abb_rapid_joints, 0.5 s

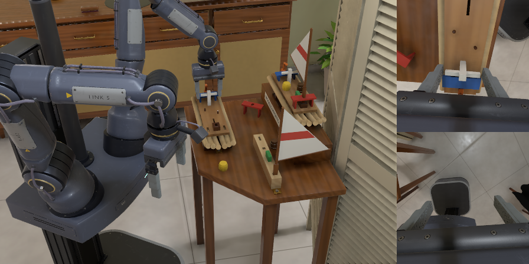R joints -14 11 6 92 -20 85 23, 407 -180 303, 0 0 -100, 0 -100 0, 110. L joints 4 -3 -45 122 -21 46 -93, 226 451 116, 0 0 -100, -84 -54 0, 69. Torso joints 486. Base. Camera 812 -841 990, -36 72 -59, 91 41 -4
T_ROB_R: MoveAbsJ [-13.5,10.5,6.4,91.9,-20.0,85.1,23.0], vmax, fine, tool0;
T_ROB_R: g_MoveTo 110.0;
T_ROB_L: MoveAbsJ [3.8,-3.2,-45.0,122.1,-21.2,46.5,-93.2], vmax, fine, tool0;
T_ROB_L: g_MoveTo 68.9;
Set_torso [485.6];
Set_base [0.0,0.0,0.0];

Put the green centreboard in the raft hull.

T_ROB_L: MoveAbsJ [-1.1,-4.5,-36.5,117.6,-21.8,55.9,-82.0], vmax, fine, tool0;
T_ROB_L: g_MoveTo 45.9;
Set_base [-0.1,0.1,0.0];
